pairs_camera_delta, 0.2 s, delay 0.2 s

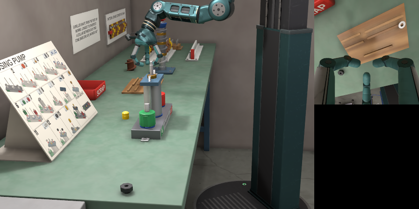R -42 -164 1823, 3 96 27, 87 -16 47, 33, tips 0 -25 136, 21 12 137, -21 12 137. Base. Camera 477, -3 -96 -29

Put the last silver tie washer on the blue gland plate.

position x=-12 y=+7 z=+99 rotation rx=+1.8 ry=+19.6 rz=+6.9 thumb thumb_x=+0 thumb_y=+0 thumb_z=+0 index index_x=+0 index_y=+0 index_z=+0 middle middle_x=+0 middle_y=+0 middle_z=+0 | base forward=+0 left=+0 turn_left=+0.0
